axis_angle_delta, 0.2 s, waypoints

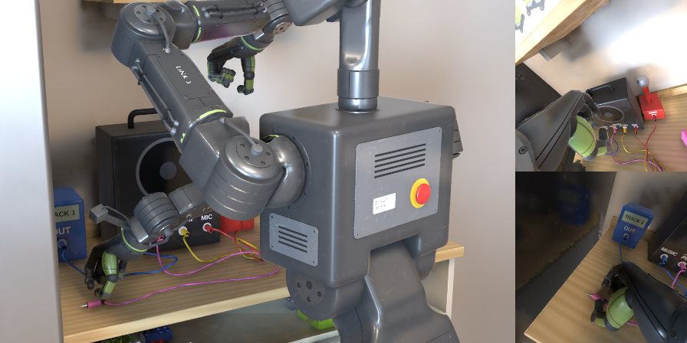R 463 243 25, 6 38 -92, 99 -15 1, 13, tips 17 27 107, 17 67 108, 6 43 74, -10 40 66, -21 39 59. L 458 -99 380, 22 -11 -97, -97 -16 -20, 13, tips 17 -27 106, 17 -67 108, 6 -44 74, -10 -40 66, -22 -39 60. Base. Camera -794 909 627, 73 -63 -25, -65 -76 0

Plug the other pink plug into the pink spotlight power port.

right position: -0.1 0.0 -0.3; rotation: 0.70 -0.53 0.48 0.2; gripper: 1.4; thumb: 0.0 -0.1 0.0; index: 0.0 0.1 0.0; middle: 0.0 0.0 0.0; ring: 0.0 0.1 -0.1; little: 0.0 0.0 0.0
left position: 0.0 -0.1 0.0; rotation: -0.26 -0.13 -0.96 0.3; gripper: 1.4; thumb: 0.0 0.0 0.0; index: 0.0 0.0 0.0; middle: 0.0 0.0 0.0; ring: 0.0 0.0 0.0; little: 0.1 0.0 0.0
base: 0.0 0.0 0.0
